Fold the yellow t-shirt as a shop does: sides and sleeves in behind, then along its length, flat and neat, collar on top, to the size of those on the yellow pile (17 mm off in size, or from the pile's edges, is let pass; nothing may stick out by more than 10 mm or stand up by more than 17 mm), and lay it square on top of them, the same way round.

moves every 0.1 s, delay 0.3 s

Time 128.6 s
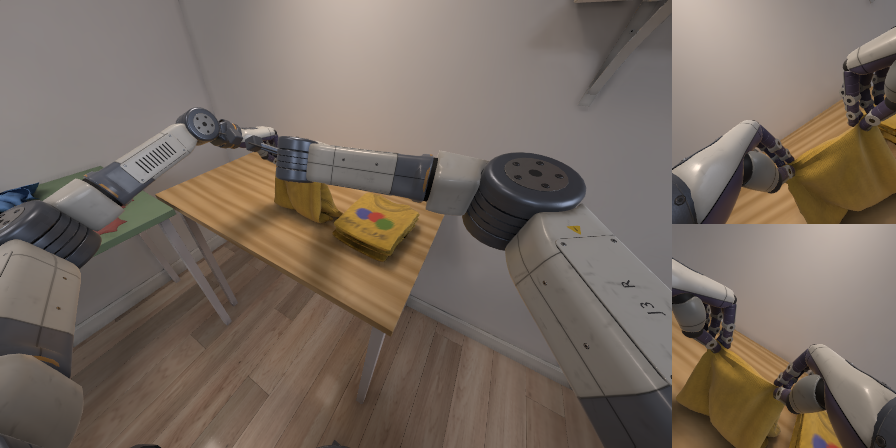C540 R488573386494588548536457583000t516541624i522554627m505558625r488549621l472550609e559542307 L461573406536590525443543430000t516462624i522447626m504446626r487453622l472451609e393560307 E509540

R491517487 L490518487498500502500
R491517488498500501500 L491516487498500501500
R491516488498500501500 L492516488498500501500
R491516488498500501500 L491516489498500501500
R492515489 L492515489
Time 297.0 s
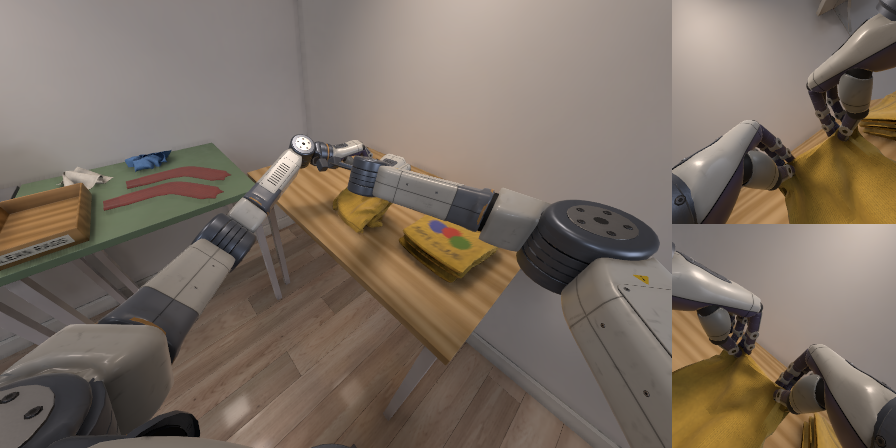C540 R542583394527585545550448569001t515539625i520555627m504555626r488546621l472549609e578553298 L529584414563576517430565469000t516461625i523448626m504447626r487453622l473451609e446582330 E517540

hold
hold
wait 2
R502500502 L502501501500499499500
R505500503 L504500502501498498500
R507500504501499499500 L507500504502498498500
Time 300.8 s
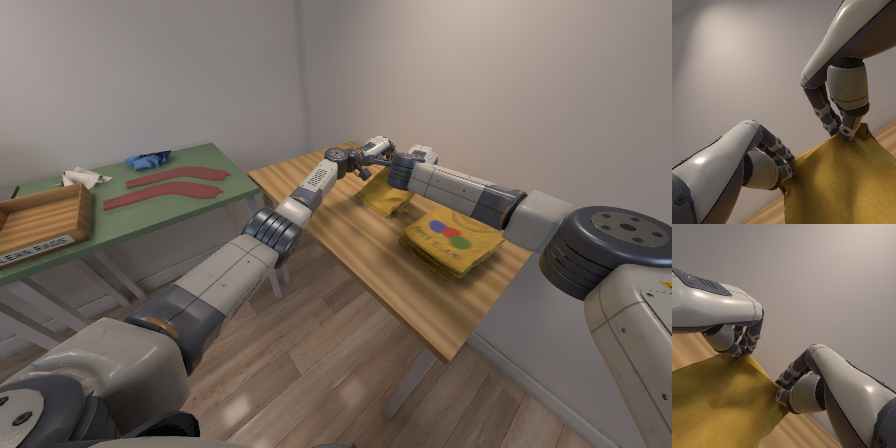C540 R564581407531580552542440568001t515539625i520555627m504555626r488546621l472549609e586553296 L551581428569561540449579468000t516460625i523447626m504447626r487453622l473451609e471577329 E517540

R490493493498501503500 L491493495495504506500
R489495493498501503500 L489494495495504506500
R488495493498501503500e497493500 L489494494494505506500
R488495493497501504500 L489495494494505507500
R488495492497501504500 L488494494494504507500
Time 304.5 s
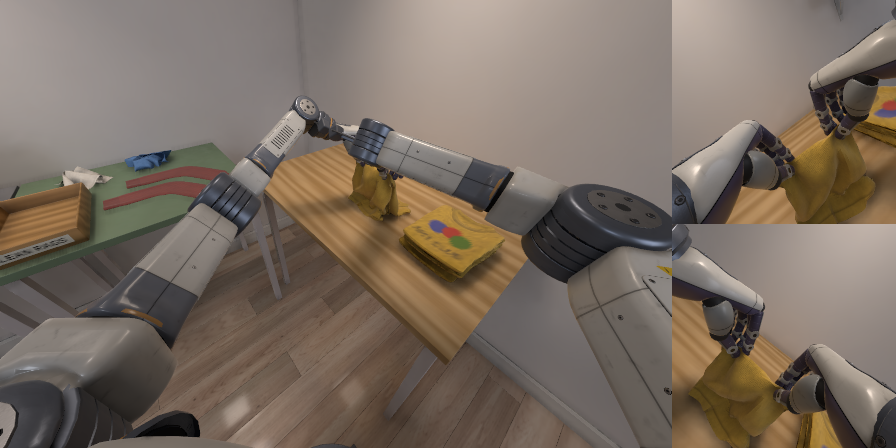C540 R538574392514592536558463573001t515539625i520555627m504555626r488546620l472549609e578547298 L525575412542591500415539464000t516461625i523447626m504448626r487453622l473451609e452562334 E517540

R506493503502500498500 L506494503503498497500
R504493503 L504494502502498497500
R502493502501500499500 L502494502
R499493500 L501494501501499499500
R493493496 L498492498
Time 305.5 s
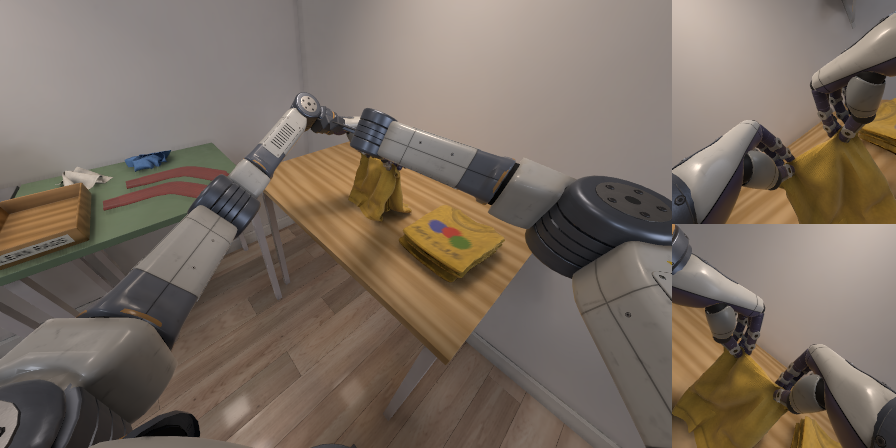C540 R540568392518590539557458571001t515539625i520555627m504555626r488546620l472549609e577544298 L528568413549587506420547463000t516461625i523447626m504448626r487453622l473451609e451563334 E517540

R485503491 L485503491499502501500
R486504491500500499500e494498501 L486503491499502500500
R487504492e495497500 L486504491500502500500
R488504492501500499500 L487504492
R489504493 L488504492
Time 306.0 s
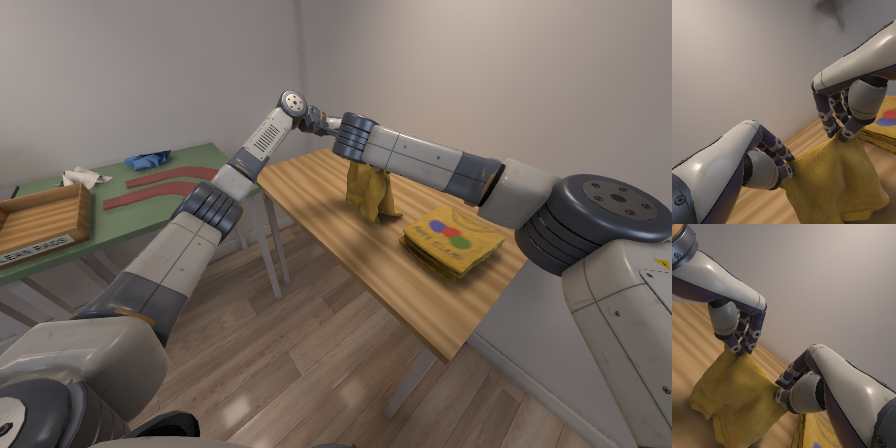C540 R531568387518590540556457571001t515539625i520555627m504555626r488546620l472549609e574544298 L519568408547588504418545465000t516461625i523447626m504448626r487453622l473451609e442566334 E517540

R490505494 L489505493
R490506494500500499500 L490506493500501499500
R491507494 L491507494
R493506495501500499500 L492506495500500499500
R494505496501500499500 L493506496501500499500
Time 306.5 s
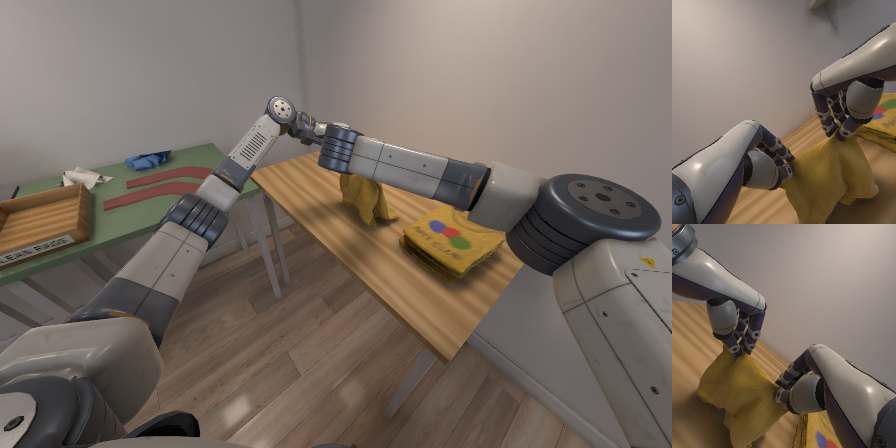C540 R525571383520589540555456571001t515539625i520555627m504555626r488546620l472549609e571544299 L513571404547588503418545466000t516461625i523447626m504448626r487453622l473451609e434571332 E517540

R495505497 L494505496501500499500
R496504498500500499500 L495505497500500499500
R498503499 L497503499500500499500
hold
hold
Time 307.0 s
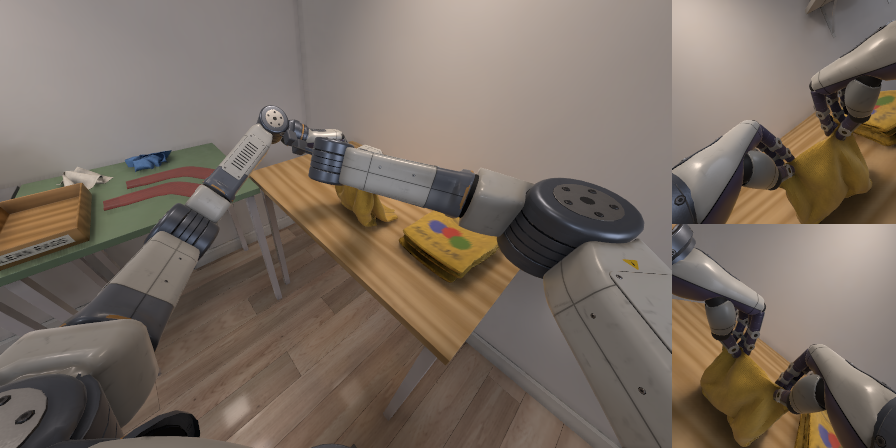C540 R522574381521588541554454570001t515539625i520555627m504555626r488546620l472549609e569546299 L509574402549587504418547467000t516461625i523447626m504448626r487453622l473451609e429576330 E517540

hold
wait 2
R498501498501500500500 L498501498
R495502496501500499500 L495502497501500499500
R492503495 L492503495502500498500
R490504495501500498500 L491504495
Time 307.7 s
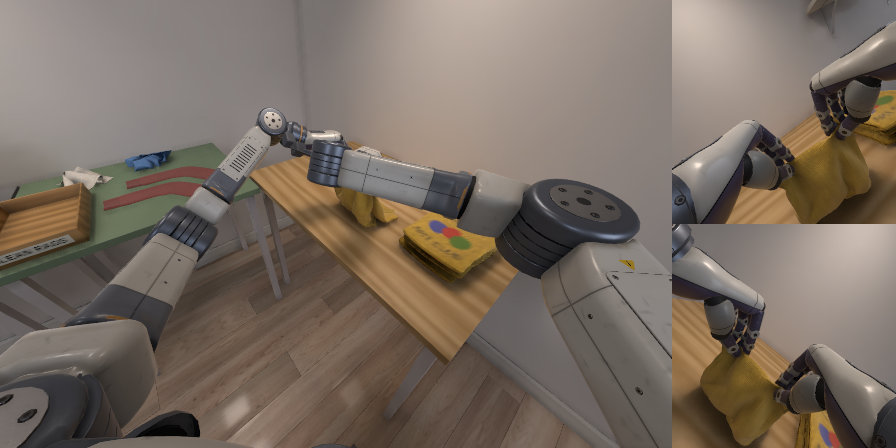C540 R522574381522588542554454570001t515539625i520555627m504555626r488546620l472549609e569546299 L509574401550587504419548467000t516461625i523447626m504448626r487453622l473451609e428577329 E517540

R490505494501500498500 L490506494501500498500
R490506493501500498500 L490506493501501497500
R489507493501500498500 L489507493502501497500
R488508493502500498500 L489507493502500497500
R488508493502500497500 L488508493502500497500
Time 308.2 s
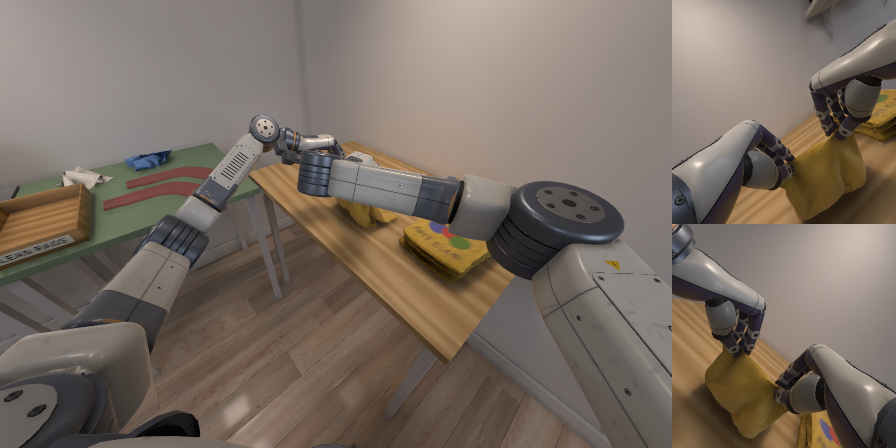C540 R517576378524587543553451569001t515539625i520555627m504555626r488546620l472549609e566547300 L505577399552585506420551468000t516461625i523447626m504448626r487453622l473451609e423580327 E517540

R488509492502500497500 L488510493502500496500
R488510492502499497500 L488511493503500496500
R488511492502498497500 L487512492503500496500
R488512493502497497500e494513501 L487512492503500496500e485511486
R488513493502496496500e495515501 L488514492502500495500e486512486
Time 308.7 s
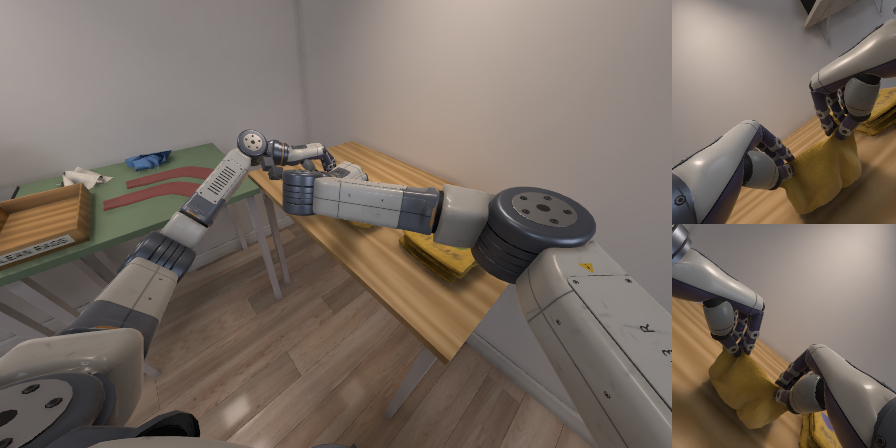C540 R511581374528584546550446568001t515539625i520555627m504555626r488546620l472549609e562549300 L499581395558581509424558471000t516461625i523447626m504448626r487453622l473451609e416586322 E517540

R488514492502496496500e496517501 L488514492503500495500
R489514492503496496500i500483493e496519500 L488515493503501495500e492509491
R489514493503496497500e496522499 L488514493503501494500e492515485
R490513493503496497500e496522499 L488514493503500494500e494518484
R490514493503496496500e497523498 L489515492504500494500
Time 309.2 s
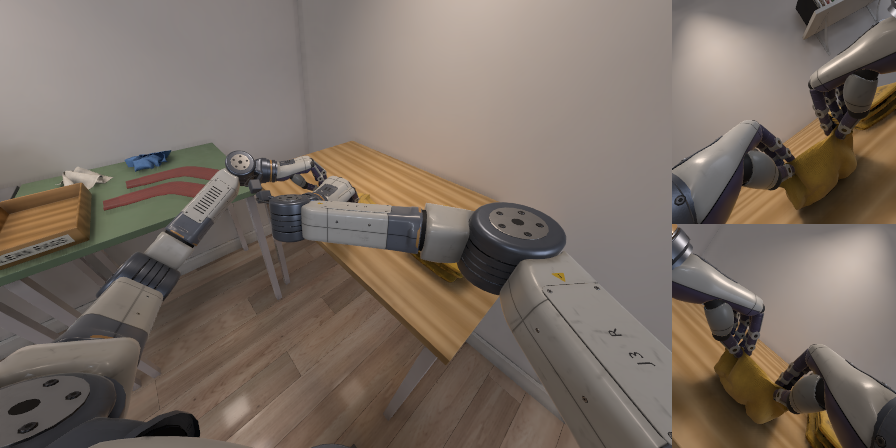C540 R505587371531580551542440568001t515539625i520555627m504555626r488546620l472549609e558555301 L492587391564575514429565474000t516460625i523447626m504448626r487453622l473451609e409593314 E517540

R490513493503496496500e497523497 L490513493504500494500
R490514493503496497500e496522497 L490514494503500494500
R490514493503496497500e497523496 L490515494503500494500
R491513494503496496500e497521496 L491514494504500495500
R491513494503496497500e497522495 L491513494504500495500
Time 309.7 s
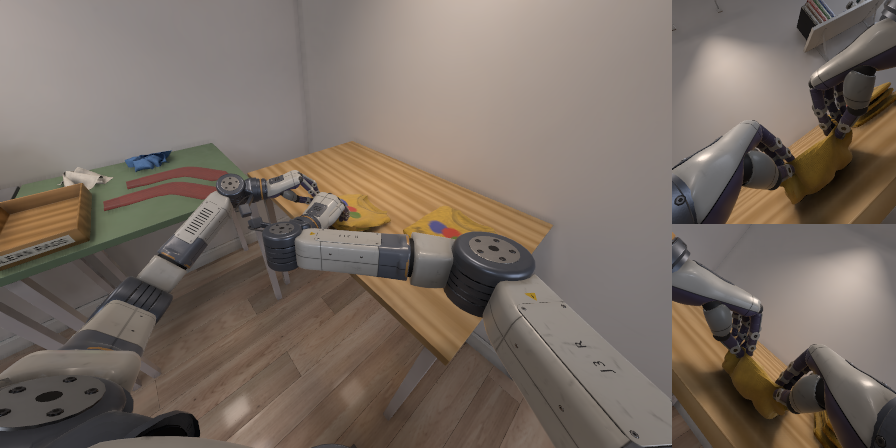C540 R500595367532575558533434568001t515539625i520556627m504555626r488546620l472549609e557568300 L487595388572567518436574479000t516460625i523447626m504448626r487453622l473451609e405602306 E517540

R492512494504496497500e497521495 L491512494503500494500
R492512494504497497500e497520494 L491513494503500494500
R492511495503497497500e496516495 L492512495503501495500
R492510495502497497500e497514495 L492510495503501496500
R493510495503497498500e498513495 L493509496503500496500
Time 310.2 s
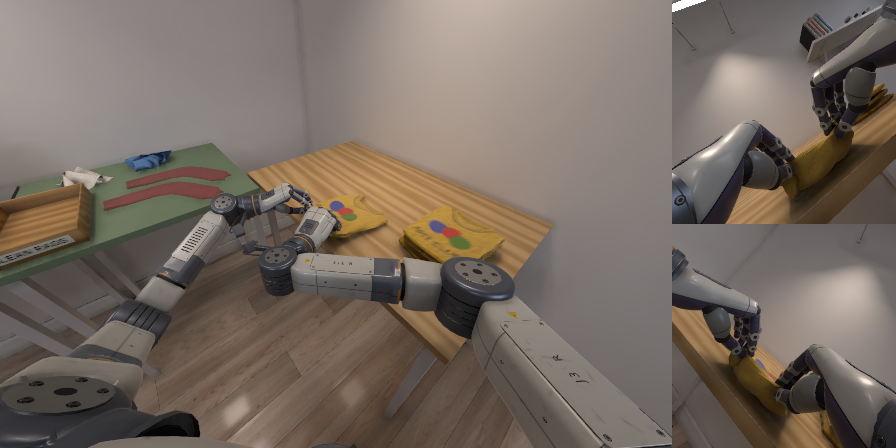C540 R495601364532570564524428566001t516540625i520556627m504555626r488546620l472549609e555579298 L482601385579558522445582484000t516460625i523447626m504448626r487453622l473451609e405609299 E517540

R494509495503497498500e499513495 L493509496503500496500
R495508496502497498500e499511496 L494508496502500496500
R495507497502498498500e499510496 L495508496502500497500
R495505497502498498500e498510496 L496506497502500497500
R496505497e499509496 L497505498501500498500
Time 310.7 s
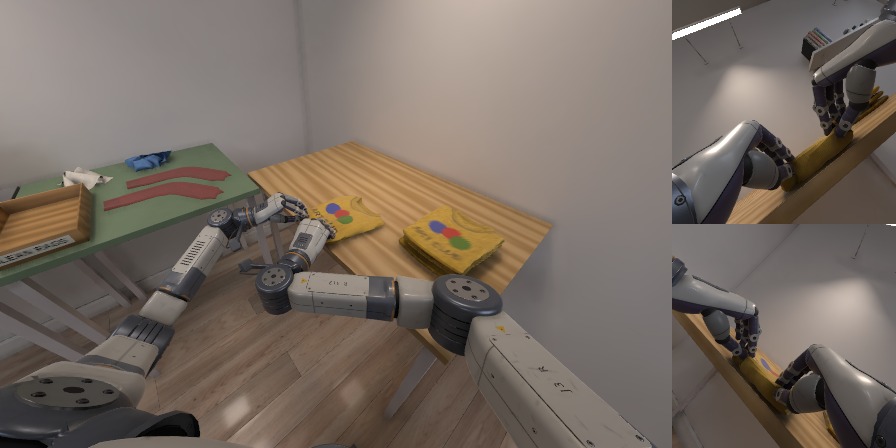C540 R491606362531565569517425563001t516540625i520556627m504555626r488546620l472549609e553587295 L478606382583550525452587489000t516460625i523447626m504448626r487453622l473451609e407615294 E517540

R498503498501499500500e500506497 L498503499
L499501500500500499500
hold
L500500500500500500500
hold
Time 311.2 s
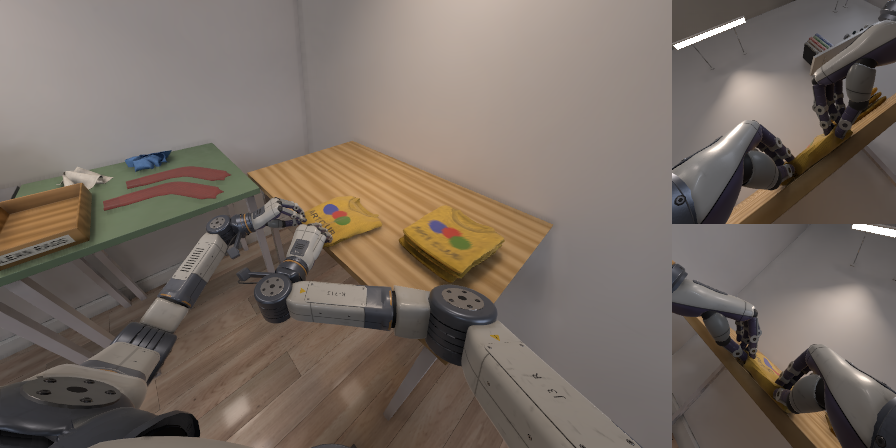C540 R489608361531563572514423562001t516540625i520556627m504555626r488546620l472549609e553591293 L476608381585546526455589490000t516460625i523447626m504448626r487453622l473451609e408618291 E517540

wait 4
Rt501518492i501487495m500496497r500503501l499503501 Lt501483493i497510496m500503498r500496500l499497501
Rt500501498i501501499m500506499r500512501l498513502e500505498 L500501500t500500498i498495500m500492500r499486501l497487501
Rt499484499i501514499m500515499r499522502l499521501 Lt500516500i499485501m500482500r500474502l497478501
R500501500t499480500i499517499m500516500r499525501l501521499 Lt500520500i499482500m501485500r500482500l500480500
Rt499481500i500516499m500512500r500516500l501511499 Lt500518501i499483499m500487500r501492498l502489499
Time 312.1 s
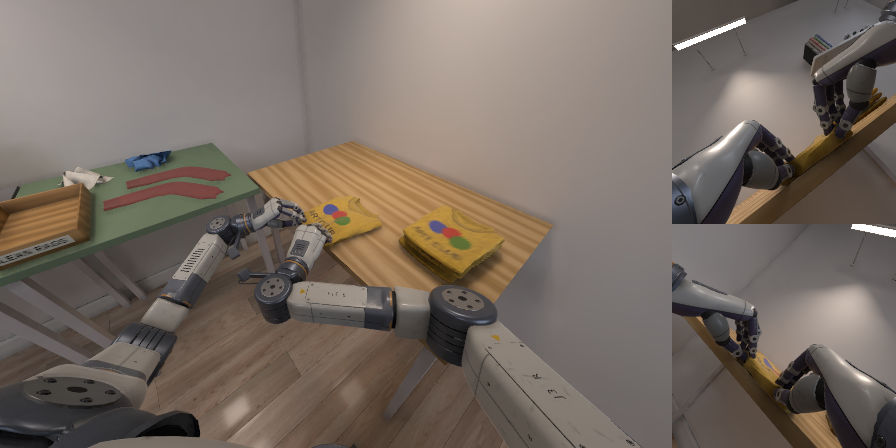C540 R489608361530563572514423562001t516540625i520556627m504556626r488546621l472550609e553591293 L476608381585546526455589490000t516460625i523447626m504447626r487452622l473450609e408618291 E517540

Rt500492500i500507499l501507499 Li500492498r501495498l502494499
Rt500498500i500501500 Lt500503500i500498499l501496499
Ri500499500
hold
hold
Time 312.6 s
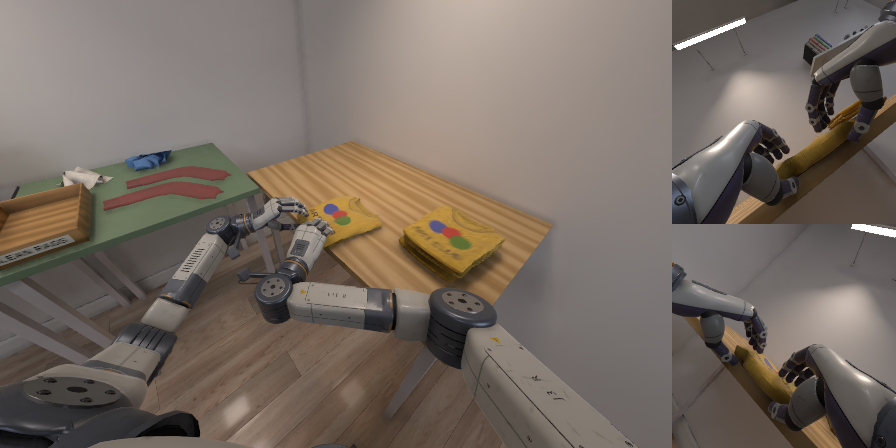C540 R489608361530563572514423562039t515520624i521574625m504573625r487573622l472573610e553593292 L476608381585546526455589490038t515479625i521426626m504427626r488430621l472427610e408618291 E517540

Re500503498
Re499507496 L500501500
R500501500
R500501500e499508496 L500502500
R500502500e499510495
Re499509495 L499501499
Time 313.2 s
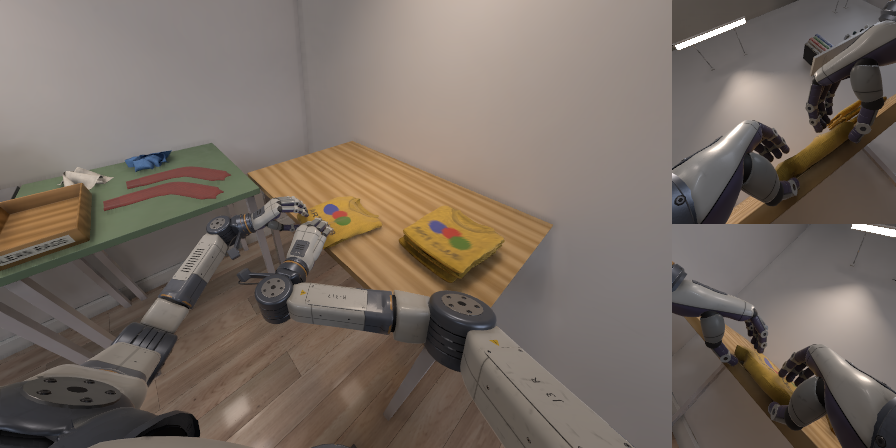C540 R489609361530563572514423562038t515520624i521573625m504574625r487574622l472576609e553594292 L476609381585546526455589490038t515480624i521427625m504426626r488426621l472424609e409618291 E517540

hold
Re498507496 L499500499
R499501499 L498501499
R499501497e497510495 L497500498
R498505494499500500500e497511494 L497500498
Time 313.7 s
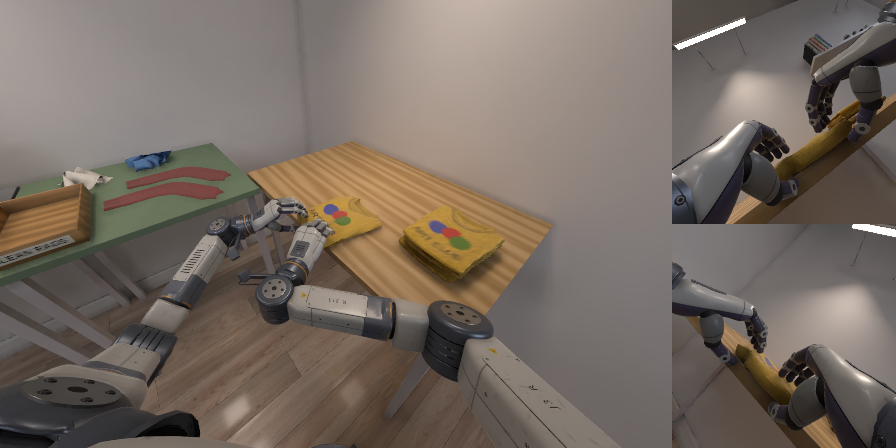C540 R489609361530563572514423562038t515520624i521573625m504574625r487574622l472576609e552598290 L476609381585546526455589490038t515480624i521427625m504426626r488426621l472424609e408618291 E517540

R500500500500500500500 L501500501
L502501502
hold
hold
hold
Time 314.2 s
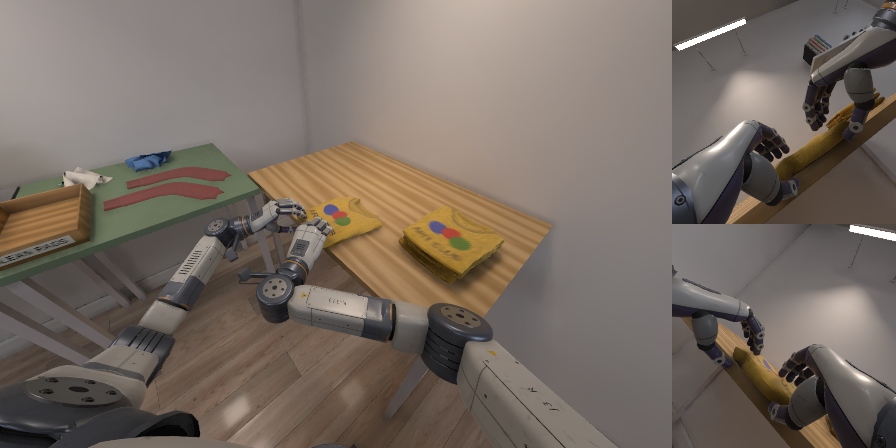C540 R489608361531561573513422561038t515520624i521573625m504574625r487574622l472576609e552599289 L475610380585546526455589490038t515480624i521427625m504426626r488426621l472424609e408618290 E517540

R500500501500500500500 L500500500
Re501495503
R500501500e501491505
Re502490505
hold
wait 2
